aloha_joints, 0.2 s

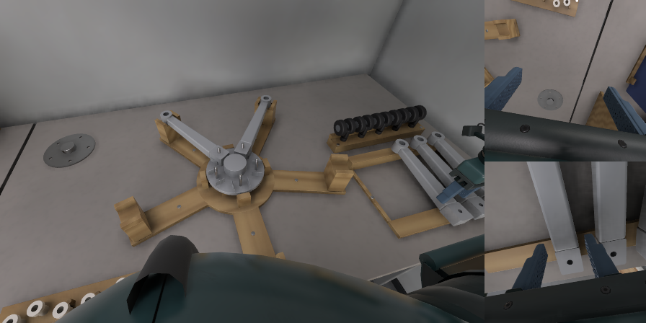R joints 96 106 -114 97 -94 72 -8, 261 -592 58, 0 0 -100, 0 -100 0, 51. L joints -10 129 26 92 129 -99 18, 386 389 424, 0 0 -100, 0 100 0, 110. Torso joints 401. Base. Head -15 49. Camera 104 -20 525, 63 -17 -76, -26 -97 0
[-0.171, 2.246, 0.458, 1.611, 2.254, -1.734, 0.318, 1.00, 1.676, 1.855, -1.994, 1.694, -1.643, 1.253, -0.147, 0.47, 0.401, 0.000, 0.000, 0.000, -0.261, 0.856]

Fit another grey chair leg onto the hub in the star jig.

[-0.171, 2.249, 0.460, 1.604, 2.257, -1.739, 0.315, 1.00, 1.684, 1.836, -2.057, 1.674, -1.644, 1.199, -0.145, 0.47, 0.398, 0.000, 0.000, 0.000, -0.258, 0.854]
